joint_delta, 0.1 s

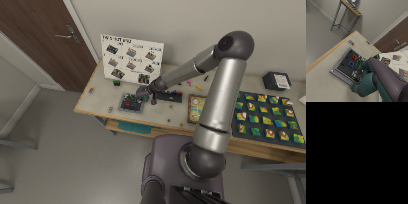R joints 6 58 39 111 40 8 -114, 399 290 43, 1 4 -100, 3 100 4, 16, tips 15 24 125, 15 67 124, 7 43 74, -10 40 66, -22 40 59. Torso joints 774. Base. Camera 3 161 791, 46 7 -88, 14 -99 0

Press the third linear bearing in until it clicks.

R472480469497519514505503t500500500i500506503m500500500r500500500l500500499 T499 B500500500
